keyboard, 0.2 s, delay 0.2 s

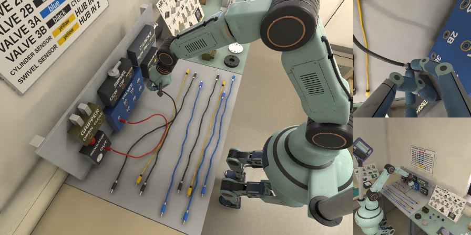R -85 684 565, -27 95 18, -81 -32 48, 18, tips 0 28 101, 11 0 143, -12 2 143. Base. Camera 787, 1 86 51, 100 -1 0

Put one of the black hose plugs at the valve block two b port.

> a16 s13 q3 x4
